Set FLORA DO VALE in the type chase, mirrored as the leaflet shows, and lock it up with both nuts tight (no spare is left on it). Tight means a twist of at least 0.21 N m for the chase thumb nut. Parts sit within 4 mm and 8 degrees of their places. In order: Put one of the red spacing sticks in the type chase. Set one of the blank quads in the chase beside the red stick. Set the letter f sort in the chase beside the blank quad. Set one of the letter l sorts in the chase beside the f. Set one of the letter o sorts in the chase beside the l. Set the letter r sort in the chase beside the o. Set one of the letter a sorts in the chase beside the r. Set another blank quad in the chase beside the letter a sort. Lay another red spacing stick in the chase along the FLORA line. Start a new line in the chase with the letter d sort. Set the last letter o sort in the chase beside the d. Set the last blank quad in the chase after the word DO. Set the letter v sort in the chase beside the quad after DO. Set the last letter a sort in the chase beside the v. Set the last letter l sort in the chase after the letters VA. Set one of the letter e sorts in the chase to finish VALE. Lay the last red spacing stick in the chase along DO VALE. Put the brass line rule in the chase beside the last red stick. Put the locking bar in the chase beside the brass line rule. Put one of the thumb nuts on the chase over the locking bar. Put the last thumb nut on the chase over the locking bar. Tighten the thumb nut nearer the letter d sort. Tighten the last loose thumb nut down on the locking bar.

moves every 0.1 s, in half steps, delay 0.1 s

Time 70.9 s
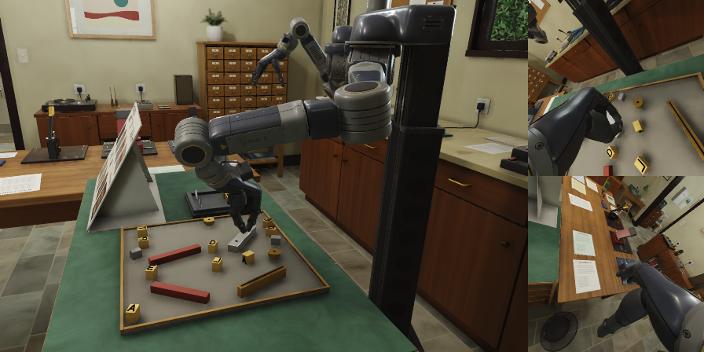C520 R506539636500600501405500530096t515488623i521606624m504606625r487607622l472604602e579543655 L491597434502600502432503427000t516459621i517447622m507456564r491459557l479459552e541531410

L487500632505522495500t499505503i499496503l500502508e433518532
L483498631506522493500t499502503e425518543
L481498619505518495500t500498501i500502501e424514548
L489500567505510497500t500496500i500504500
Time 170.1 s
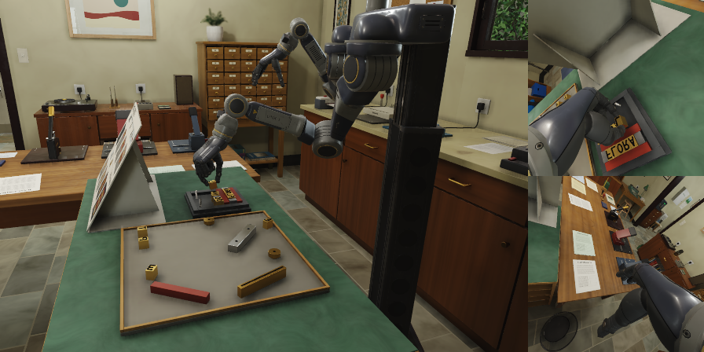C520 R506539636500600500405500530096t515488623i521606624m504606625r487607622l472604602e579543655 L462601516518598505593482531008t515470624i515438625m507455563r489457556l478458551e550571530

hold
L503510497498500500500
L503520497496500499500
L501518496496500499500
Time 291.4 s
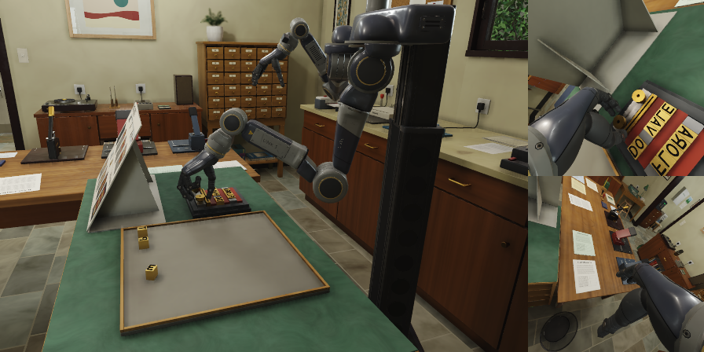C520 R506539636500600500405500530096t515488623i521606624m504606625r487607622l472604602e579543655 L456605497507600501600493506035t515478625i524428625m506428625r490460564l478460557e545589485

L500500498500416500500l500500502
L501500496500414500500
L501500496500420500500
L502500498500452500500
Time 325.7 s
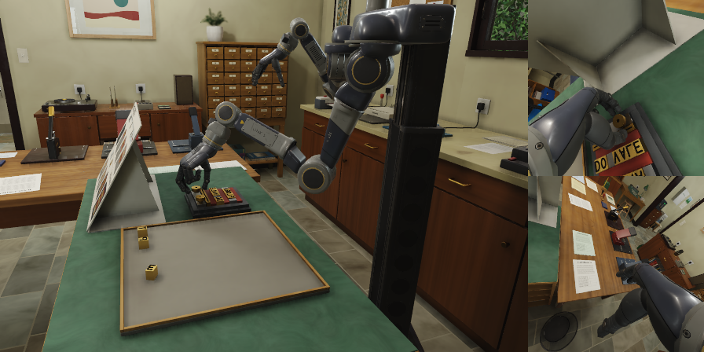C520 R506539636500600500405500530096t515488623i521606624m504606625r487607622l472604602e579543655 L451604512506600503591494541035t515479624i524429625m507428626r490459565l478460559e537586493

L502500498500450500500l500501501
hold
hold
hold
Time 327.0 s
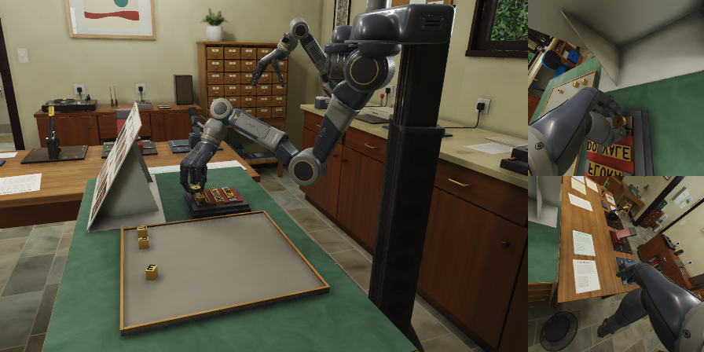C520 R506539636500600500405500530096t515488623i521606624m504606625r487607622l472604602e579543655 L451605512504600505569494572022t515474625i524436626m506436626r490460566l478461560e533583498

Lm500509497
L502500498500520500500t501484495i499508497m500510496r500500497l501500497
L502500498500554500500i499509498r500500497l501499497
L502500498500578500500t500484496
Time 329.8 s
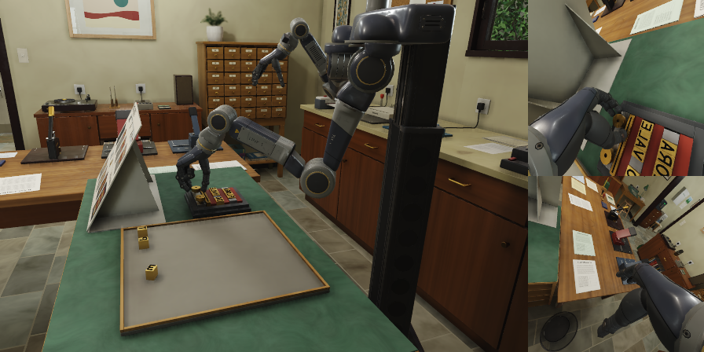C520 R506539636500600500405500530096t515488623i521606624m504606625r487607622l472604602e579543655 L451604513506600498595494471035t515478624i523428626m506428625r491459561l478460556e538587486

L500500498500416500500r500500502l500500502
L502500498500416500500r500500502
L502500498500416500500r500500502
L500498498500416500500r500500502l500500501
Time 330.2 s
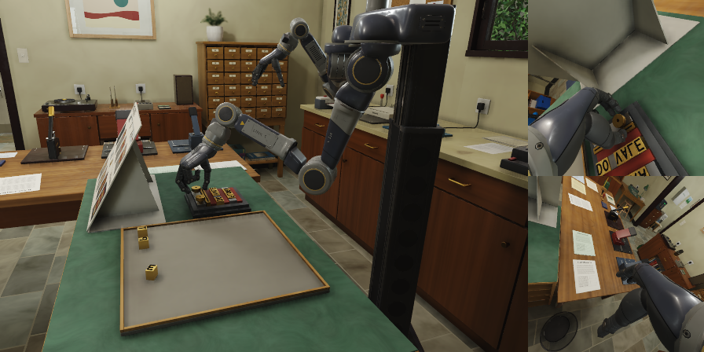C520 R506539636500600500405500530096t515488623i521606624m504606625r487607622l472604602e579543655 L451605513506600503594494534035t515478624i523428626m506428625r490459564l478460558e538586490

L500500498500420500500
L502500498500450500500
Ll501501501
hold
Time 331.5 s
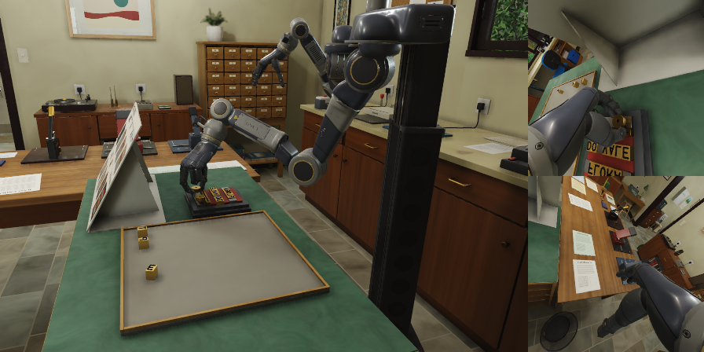C520 R506539636500600500405500530096t515488623i521606624m504606625r487607622l472604602e579543655 L451605513504600505569494572024t515474625i523435626m506433625r490459566l479461560e533583497

Li500501499m500505500
Lm500505500
Lt500495499i499506498m500501499
Lt501487497i499510498m500504498r500500498l500499498
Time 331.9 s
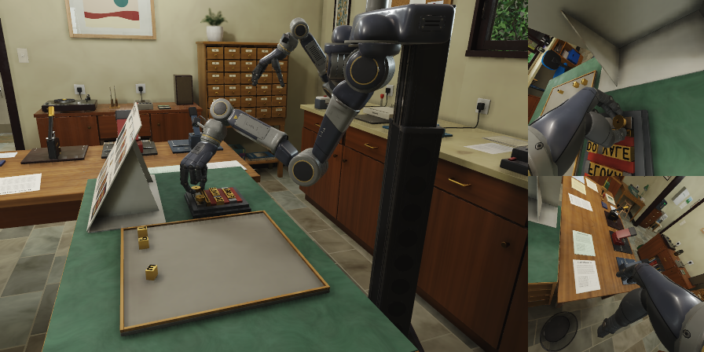C520 R506539636500600500405500530096t515488623i521606624m504606625r487607622l472604602e579543655 L451605512504600505569494572023t515475625i524437626m506438626r490459566l479461560e533583497

Lt502480495i498513497m500507496r500500497l500500497
Lt502478494i498514496m499510496l501500497
L502500500500520500500t502478493i498515495r500500497l501500497
L502500500500554500500t502485496i498512496m500507497r500500497
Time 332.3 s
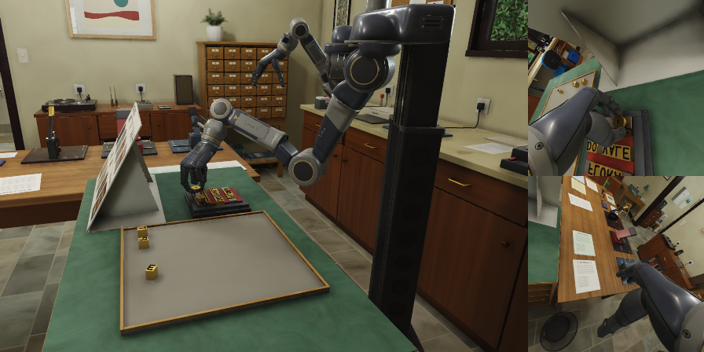C520 R506539636500600500405500530096t515488623i521606624m504606625r487607622l472604602e579543655 L451605512504600505569494572019t515473624i524438626m506438625r490459563l479461557e533583497

L502500500500578500500t502483495i497513496m500507497l500500498
L502500500500586500500t503481494m500508496r500500497l500500498
L502500500500588500500t503478493i497515495m500509496l500500498
L502500500500588500500m500509496r500499497l500499498
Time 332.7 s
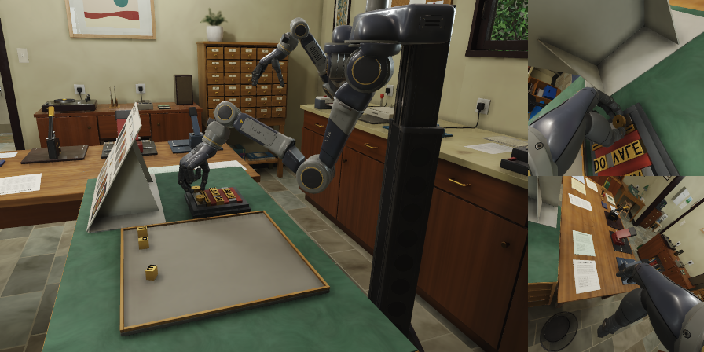C520 R506539636500600500405500530096t515488623i521606624m504606625r487607622l472604602e579543655 L451605513506600502593494536019t514473624i524438626m506438625r491460561l479461555e538586491

L504500501502586500500t503479493l500499498
L504500499502586500500r499499498
L504500499500588500500
L504500499500588500500r499499499l500499499
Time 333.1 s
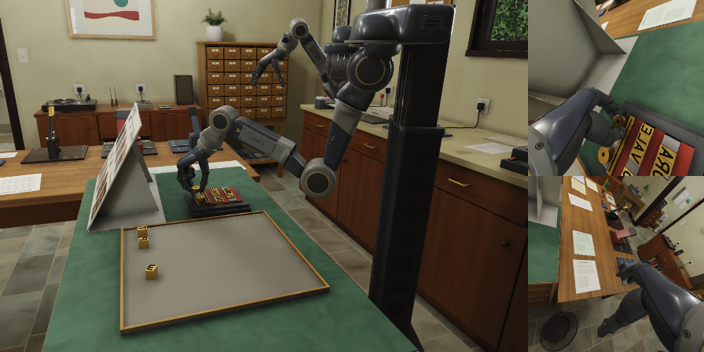C520 R506539636500600500405500530096t515488623i521606624m504606625r487607622l472604602e579543655 L451605513506600498593494463019t515472624i524438626m506438625r490459557l479460552e538587486

L504500499500586498500e454482496
L504500499500586498500
L503500497500568500500
L503500497500532500500
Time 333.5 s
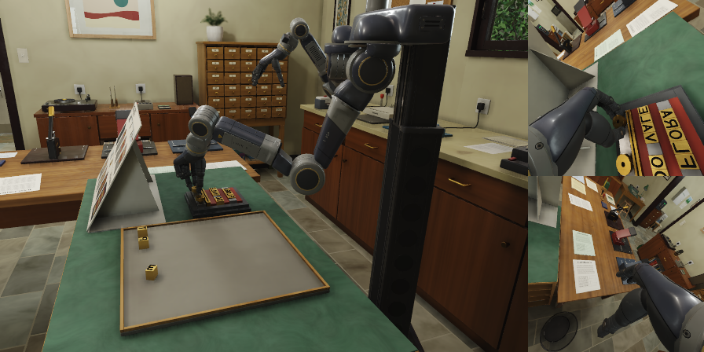C520 R506539636500600500405500530096t515488623i521606624m504606625r487607622l472604602e579543655 L451605513504600495550494414019t515473624i524439626m506439625r490458556l478459551e528583484

Lt503482495i498513496m499507497r500499499
L503498497500500500500t503480494i498514495m499508497
Lt503478494i497515495
L503500497500498500500t501489497i498508497m500504498
L503500497498496500500t500501500i499500500m501500500r500501500
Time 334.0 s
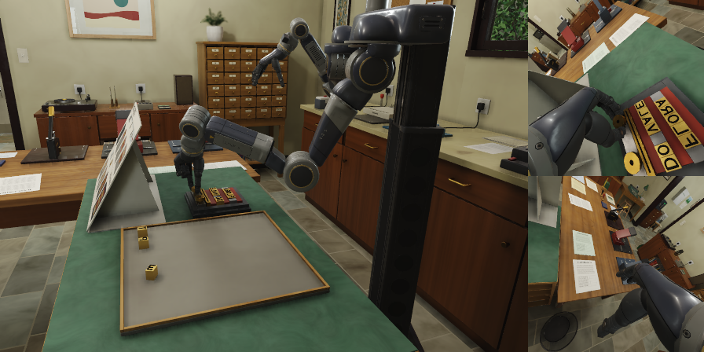C520 R506539636500600500405500530096t515488623i521606624m504606625r487607622l472604602e579543655 L451605513503600495537494407019t515473624i524439626m506439625r490457556l478459551e526582483

L503498497498492500500t500502500i500499500m501498500
L503498497500492500500t500503500i500498500m500498500
L501498496500474500500t501503500i500497500m500497500
L500498498500442500500t501507500i500489499m500493500r500501502l500501501
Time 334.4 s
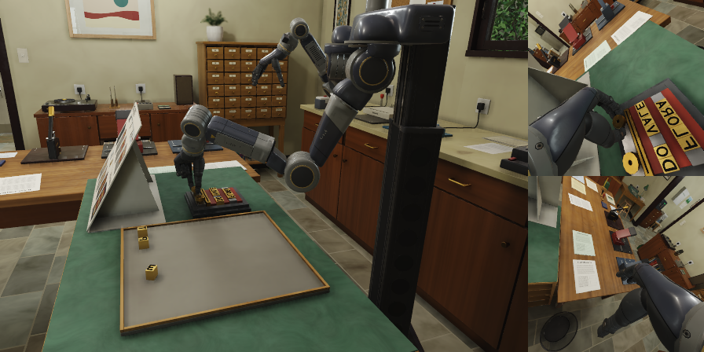C520 R506539636500600500405500530096t515488623i521606624m504606625r487607622l472604602e579543655 L451605513503600494540493409023t514475624i524436627m506436625r490458556l478459551e526582484

L500498498500422502500t500503500i500489499m500492500r500501504l500502505
L502498498500416502500t500501500i500494499m500495500r500501507l500501504
L500498498500416500500i500500499m500498500r500501506
L500500498500416500500i500502500l501500502
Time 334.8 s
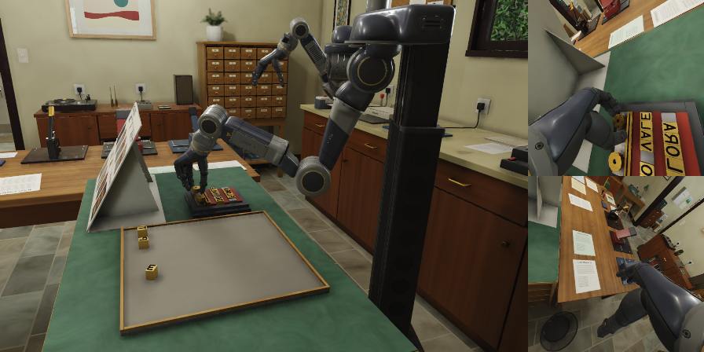C520 R506539636500600500405500530096t515488623i521606624m504606625r487607622l472604602e579543655 L451605513505600496581493442037t515479624i524426625m506428625r490459560l478460555e535586486

L500500498500416500500r500500502
L500498498500416500500r500500502
L502500498500416500500i500501500r500500502l500500502
L502500498500416500500
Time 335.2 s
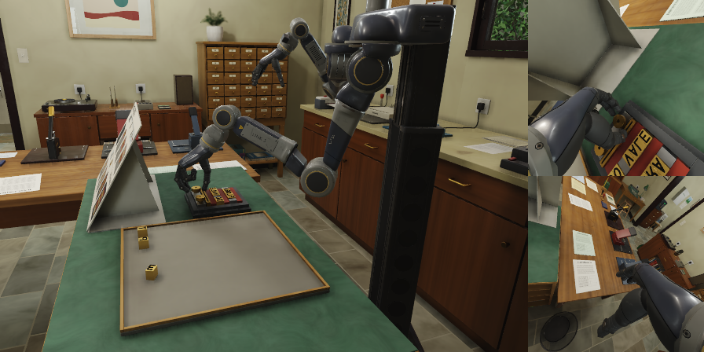C520 R506539636500600500405500530096t515488623i521606624m504606625r487607622l472604602e579543655 L451605513507600501600493502035t515479624i524428625m506428625r490460564l479460556e539587489

L500498498500416500500l500500502
L500500498498414500500
L500500498498434500500
L502498498500470500500l500500501
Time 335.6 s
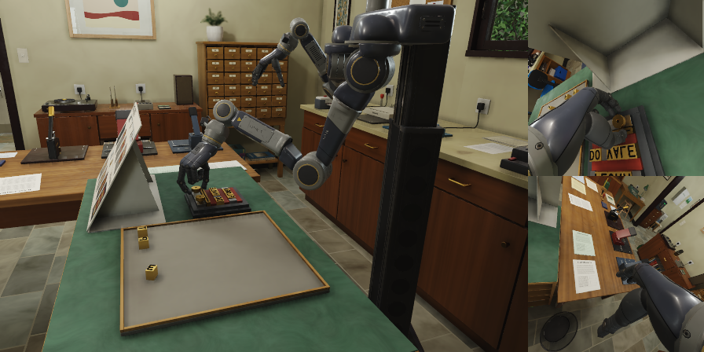C520 R506539636500600500405500530096t515488623i521606624m504606625r487607622l472604602e579543655 L451605513505600504578493562035t515479624i524428625m506428625r490460566l478460559e534584496

hold
L503500497500500500500
hold
Lt500495500i500505500m500505500
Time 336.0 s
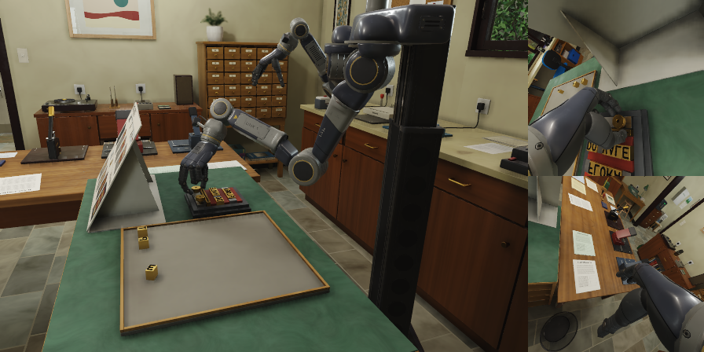C520 R506539636500600500405500530096t515488623i521606624m504606625r487607622l472604602e579543655 L451605513504600505569494572035t515479624i524428625m506428625r490460566l478460559e533583498

hold
Lt500495500i500505500m500505500
Lt500496500i500505500m500505500
Lt500501500i500505500m500505500
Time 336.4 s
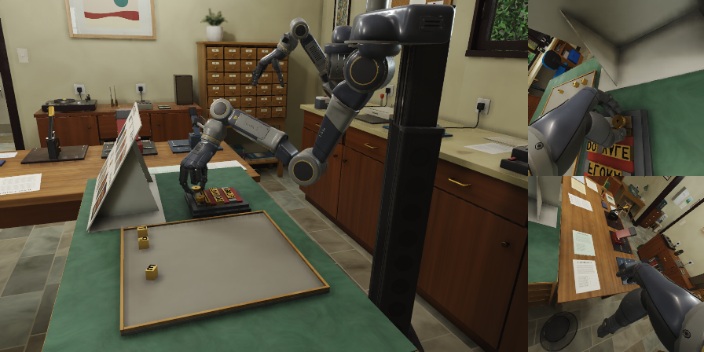C520 R506539636500600500405500530096t515488623i521606624m504606625r487607622l472604602e579543655 L451605513504600504569494572027t515475624i524432625m506432625r490460566l478460559e533583498

Li500505500m500505500
Lt500499500i500501500m500501500
L502498500t501490498i499504499m500504498r500500499l501500499
Lt501482495i498507497m500507496r500500497l501500497
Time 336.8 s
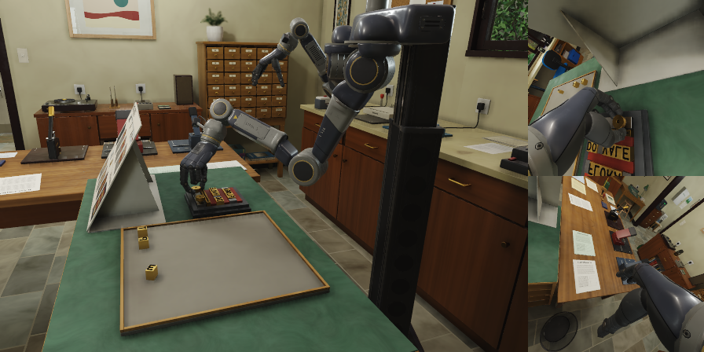C520 R506539636500600500405500530096t515488623i521606624m504606625r487607622l472604602e579543655 L451605512504600505569494572023t515475624i524437626m506436626r490460566l478460559e533583498

Lt502478493i498510496m499511495
L502500498500520500500i498510496r500500497
L502500498502554500500i499511497r500500497l500500498
L502500498502578500500m500511496l500500498
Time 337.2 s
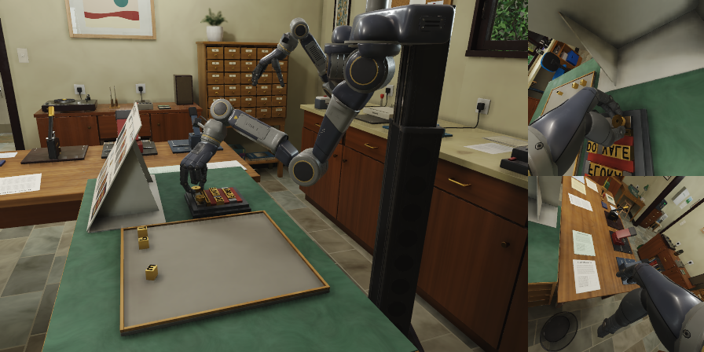C520 R506539636500600500405500530096t515488623i521606624m504606625r487607622l472604602e579543655 L451605513505600504573494568019t515471624i523438625m505436625r490460563l479460557e533583497

L502500498500586500500t500480494r500500497l501499498
L502500498500588500500r500500497l501499498
L502500498500586500500
L502500498502586500500r500499498l500500498
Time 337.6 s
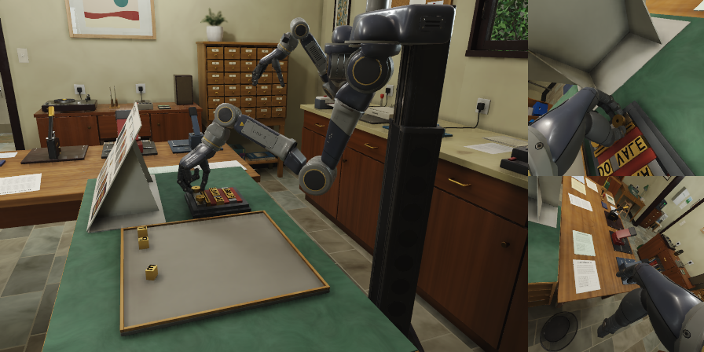C520 R506539636500600500405500530096t515488623i521606624m504606625r487607622l472604602e579543655 L451605513507600501599493511018t516471624i525438625m505437625r490460560l479460554e539587490

L502500498502586500500
L503500497500586500500
L503500497500588500500r499499499l500499499
L502500498500588500500
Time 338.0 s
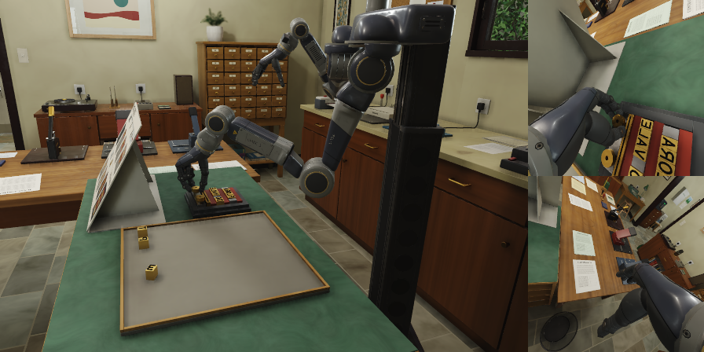C520 R506539636500600500405500530096t515488623i521606624m504606625r487607622l472604602e579543655 L451605513506600497586493449018t516471624i525438625m505437625r490459558l479460552e536586486

L502500498500586500500
L503498497502566500500r500499499l500499499
L503498497502532500500
hold
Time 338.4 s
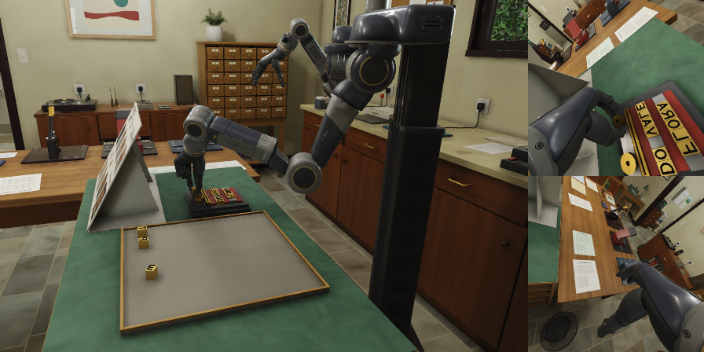C520 R506539636500600500405500530096t515488623i521606624m504606625r487607622l472604602e579543655 L451605513503600494541494409018t516471624i525438625m505437625r490459557l478458552e527582483

hold
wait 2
L501498496500498500500t499490497i499505498m500506498
L500498498498496500500t500501500i500501500m500501500
L500498498498494500500t500502500i500499500m500499500
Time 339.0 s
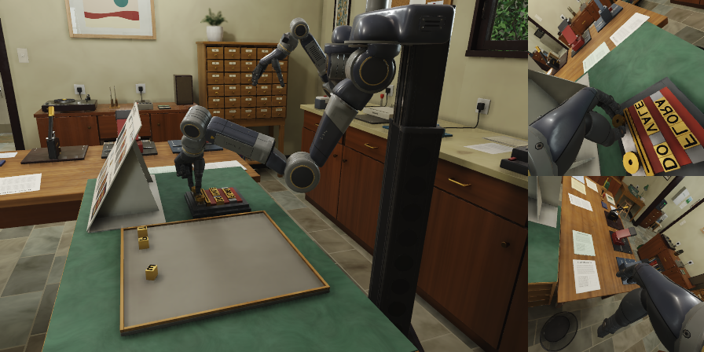C520 R506539636500600500405500530096t515488623i521606624m504606625r487607622l472604602e579543655 L451605513502600495538494408018t516471624i525438625m505437625r490458556l478458551e526582483

L503498497500486500500t500503500i500497500m500497500
L503498497502460500500t500503500i500496500m500496500
L500498498500432500500t500505500i500491500m500493500r500501502l500501501
L500498498500418500500i499492500l501502505
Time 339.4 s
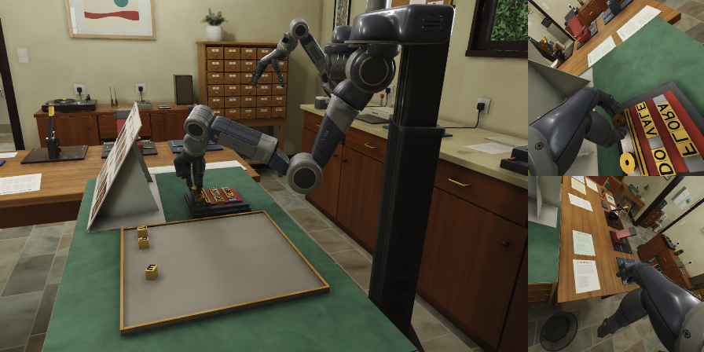C520 R506539636500600500405500530096t515488623i521606624m504606625r487607622l472604602e579543655 L451605513504600495553494415025t516474624i525435626m506433626r490458556l478458551e529583483

L500498498500416500500i499495500m501497500r500501506l500501503
L502498498500416500500t499501500i499499500r500501504l501502505
L502500498500416500500l500501504
L500500498500416500500r500500502
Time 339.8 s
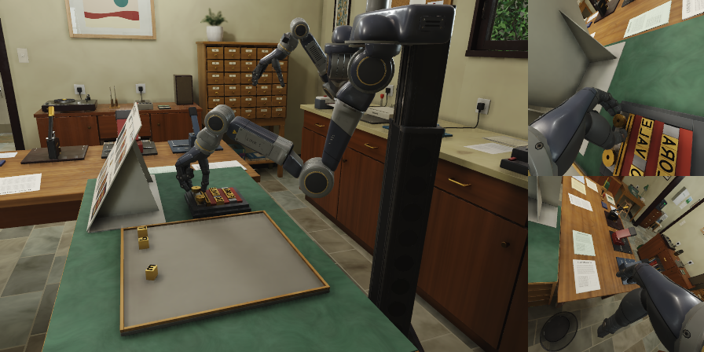C520 R506539636500600500405500530096t515488623i521606624m504606625r487607622l472604602e579543655 L451605513506600497589493456035t516478624i524427626m506428626r490459560l478459555e538587486

L500500498500416500500r500500502
L502500498500414500500r500500502l501500502
L502500498500414500500r500500502
L500500498498416500500r500500502
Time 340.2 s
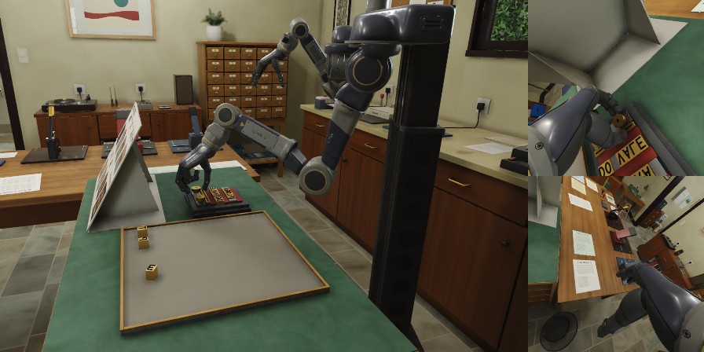C520 R506539636500600500405500530096t515488623i521606624m504606625r487607622l472604602e579543655 L451605513507600502596493526035t515478624i524428626m507428626r490460564l478461559e538587491

L501500496498422500500r500500502
L502498498500452500500
L502498498500484500500
hold
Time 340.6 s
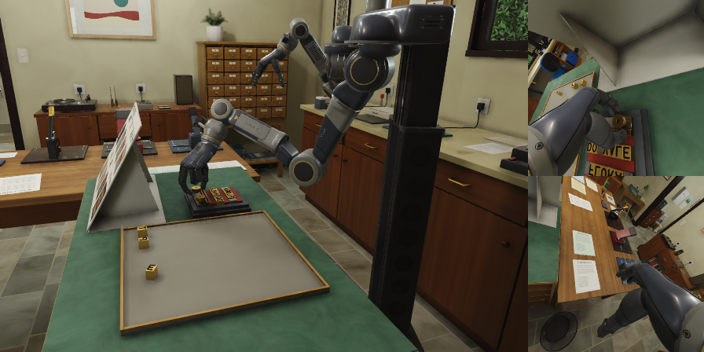C520 R506539636500600500405500530096t515488623i521606624m504606625r487607622l472604602e579543655 L451605513504600505570494571035t515478624i524428626m507428626r490460566l479461560e533583497

hold
Lt500496500i500505500m500505499
Lt500495500i500506500m500506499
Li500506500m500506500
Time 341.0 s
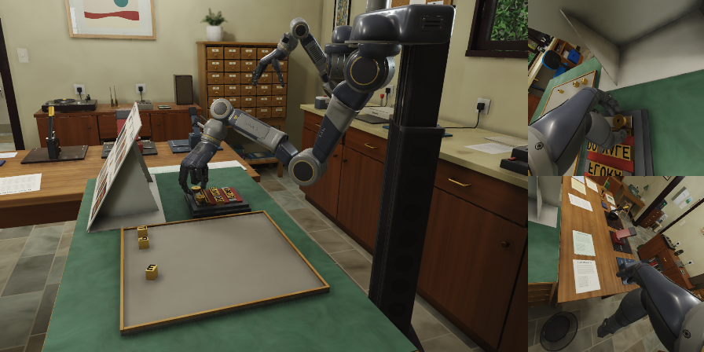C520 R506539636500600500405500530096t515488623i521606624m504606625r487607622l472604602e579543655 L451605512505600505569494572035t515478624i524428626m507428626r490460566l479461560e532583497

Lt500496500i500506500m500505500
Lt500496500i500506500m500505500
Lt500501500i500506500m500505500
Lt500497499i499503499m500502499
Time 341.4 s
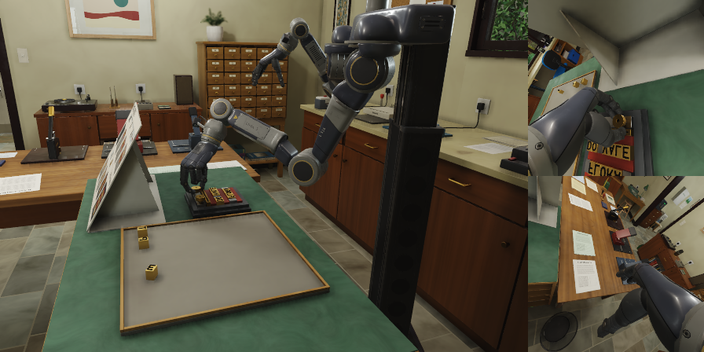C520 R506539636500600500405500530096t515488623i521606624m504606625r487607622l472604602e579543655 L451605513505600505569494572023t515473624i524435626m507435625r490460566l479461560e532583497

Lt501488497i499506498m499505498r500500498l500500498
Lt502479494i498509496m499508496r500500497
Lt502478493i498510496m499509496l501500497
L502498498500506500500t503478493i498512496m500510496r500500497
L500498498500536500500r500500497l501500497
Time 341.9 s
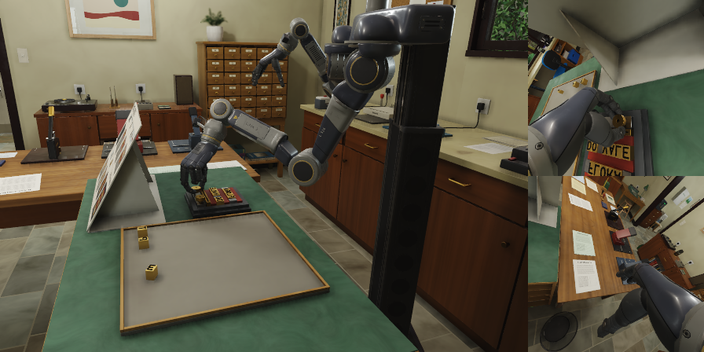C520 R506539636500600500405500530096t515488623i521606624m504606625r487607622l472604602e579543655 L451605513505600505569494572019t514471624i524437625m506438625r490460563l479461558e532583497

L500498498502568500500t503480494
L500498500502584500500r500500497l500500498
L502500500500588500500l500500498
L502500500500588502500t502479493r500499497l500500498
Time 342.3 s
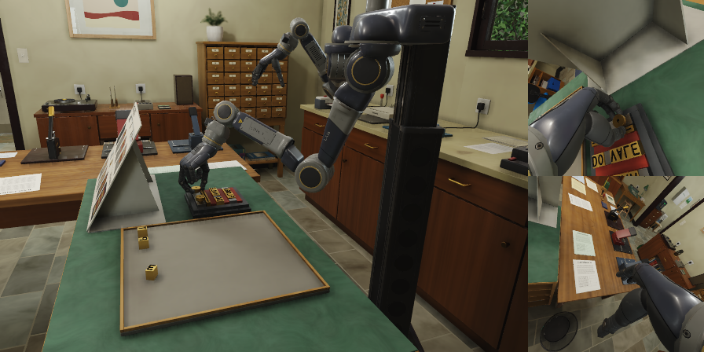C520 R506539636500600500405500530096t515488623i521606624m504606625r487607622l472604602e579543655 L451605512507600502593493536019t515472624i524437625m506438625r490460560l479460555e537586492

L502500500502586500500
L502498500502586500500l500499498
L504498501500586500500
L504498501500586500500r499499499
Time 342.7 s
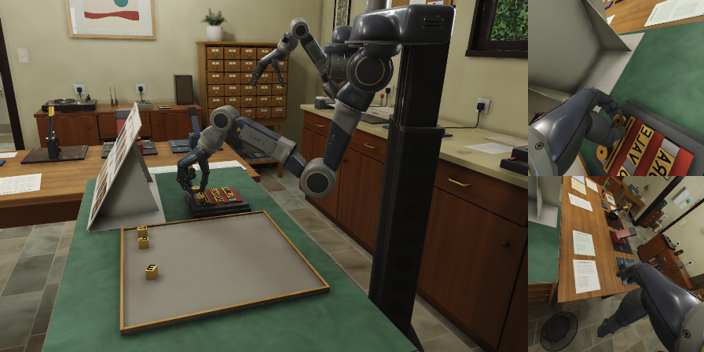C520 R506539636500600500405500530096t515488623i521606624m504606625r487607622l472604602e579543655 L451605513507600498595493471019t515472624i524437625m506438625r491459558l479460553e538587486

L504500499500588500500
L504498499502588500500
L504498499502582500500t501479493r500499499l500499499
L504498499500550500500e467482501
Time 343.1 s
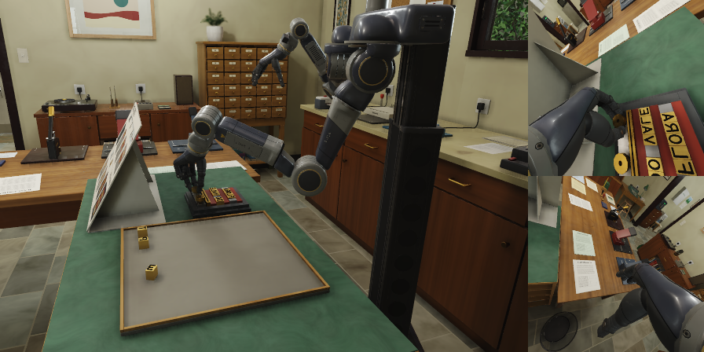C520 R506539636500600500405500530096t515488623i521606624m504606625r487607622l472604602e579543655 L451605513504600495557493418019t515471624i524437626m506438625r490459557l479459552e530584483

L502498498500516500500
hold
hold
L502498498500498500500t501484495i499509497m500507497r500499500
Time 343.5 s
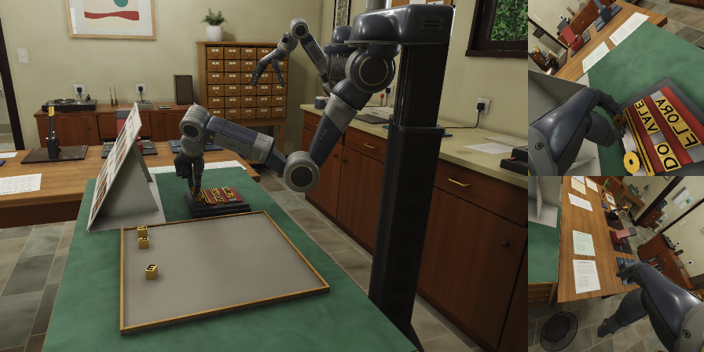C520 R506539636500600500405500530096t515488623i521606624m504606625r487607622l472604602e579543655 L451605513502600494538494408018t515471624i524437626m506438625r490458556l478458551e526582483

L502498498500496500500t500495499i500503499m500502499
L502498498500494500500t500501500i500499500m500499500r500501500
L502496498500486500500t500502500i500498500m500498500r500501500
L502496498500458500500t500503500i499497500m500497500
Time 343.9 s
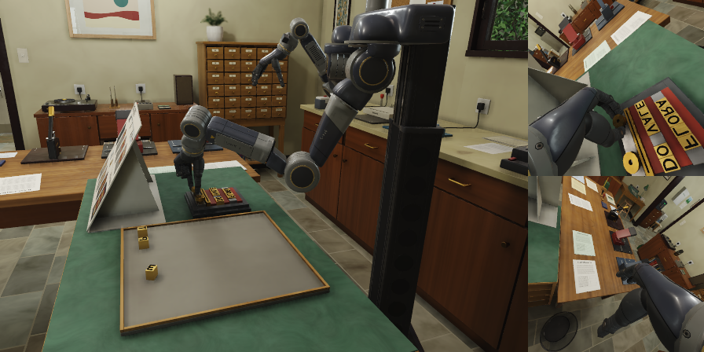C520 R506539636500600500405500530096t515488623i521606624m504606625r487607622l472604602e579543655 L451605513503600494540494409021t515473624i524436626m506437625r490458556l478458551e526582483

L503498497500430500500t500504500i500496500m500496500
L503498497500418500500t501506500i500493500m500493500r500500503l500501503
L500498498500416500500t501503500r500501503
L500500498500416500500r500501507l501502506
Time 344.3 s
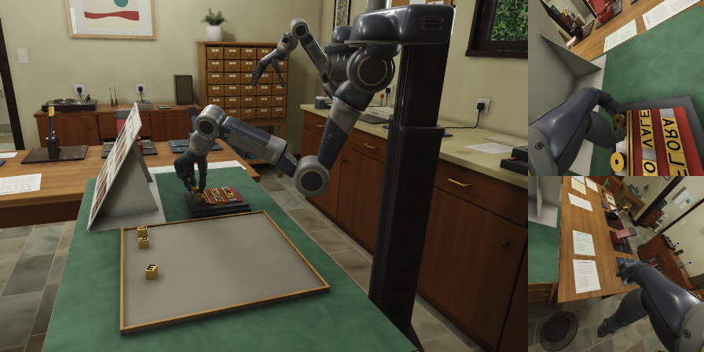C520 R506539636500600500405500530096t515488623i521606624m504606625r487607622l472604602e579543655 L451605513505600496571493430028t514476624i524433626m506433625r490458556l478458551e534586485

L500500498500416500500l500501503
L500500498500416500500
L500500498500416500500r500500502l500500502
L502498498498416500500r500500502
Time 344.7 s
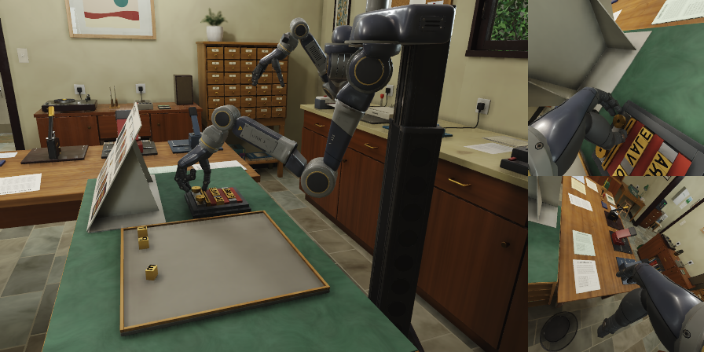C520 R506539636500600500405500530096t515488623i521606624m504606625r487607622l472604602e579543655 L451605513507600500600493494035t515478624i524428626m506428625r490460563l478460556e539587488

L502498498498416500500r500500502
L500500498500416500500r500500502l501500502
L500500498500422500500
L502500498500452502500
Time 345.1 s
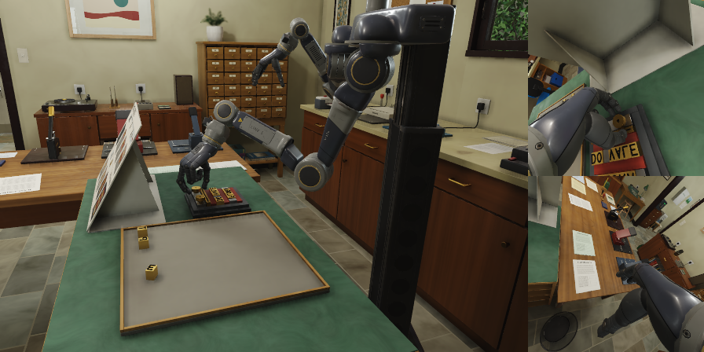C520 R506539636500600500405500530096t515488623i521606624m504606625r487607622l472604602e579543655 L451605513506600504583493555035t515478624i524428626m506428625r490460565l478461558e535585495

L503500497500482502500
hold
L500498498
Lt500496500i500505500m500504500
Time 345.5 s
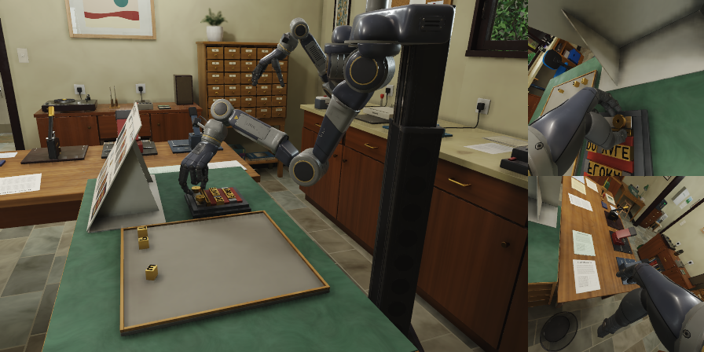C520 R506539636500600500405500530096t515488623i521606624m504606625r487607622l472604602e579543655 L451605512504600505569494572035t515478624i524428626m506428625r490460566l479461559e533583498

Li500506500m500505500
Lt500496500i500506500m500505500
L502498498t500496500i500506500m500505500
Li500506500m500505500
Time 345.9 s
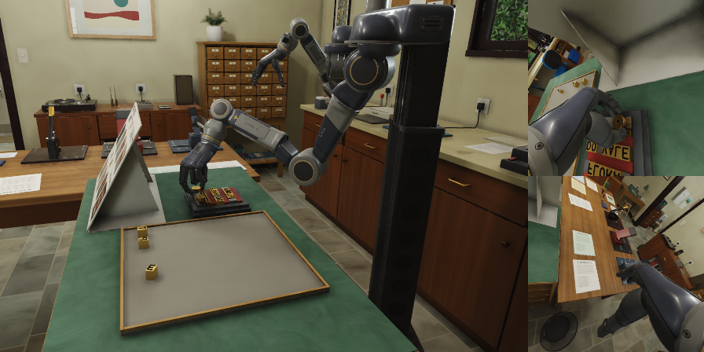C520 R506539636500600500405500530096t515488623i521606624m504606625r487607622l472604602e579543655 L451605513504600505569494572026t515475624i524433626m506433625r490460566l479461559e533583498

Lt500497500i500506500m500505500
Lt499500500i499502500m500501500
Lt500492498i499504498m500504498r500500499l500500499
Lt501483495i498508497m499508496r500500497l500500497
Lt502478493i498510496m499510495
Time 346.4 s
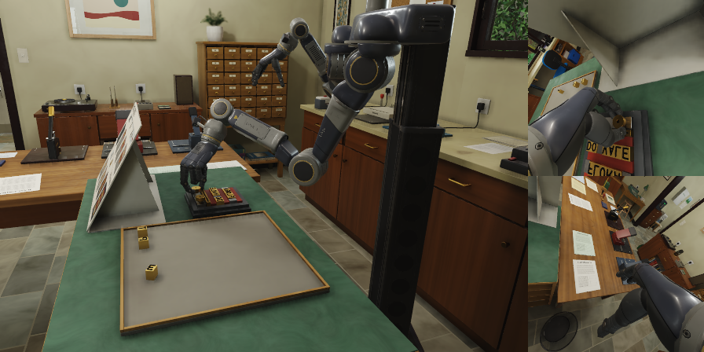C520 R506539636500600500405500530096t515488623i521606624m504606625r487607622l472604602e579543655 L451605513504600505569494572021t515473624i524438626m506436626r490460566l479461559e533583498

L502498498500506500500r500500497
L502498498500538498500i498511497m500511496r500500497l501499498
L502498498500570498500l501499498
L502498498500584500500r500500497l501499498
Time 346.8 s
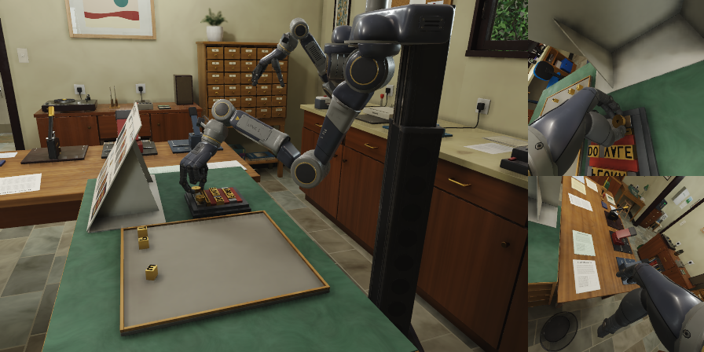C520 R506539636500600500405500530096t515488623i521606624m504606625r487607622l472604602e579543655 L451605513506600504582493557018t516471624i524438625m506437625r490460562l479460556e534584496

L502498498502586500500t500480494r500500497l500500498
L502498498502588500500
L502500498500588502500t499480494r500499497l500500498
L502498498500586502500
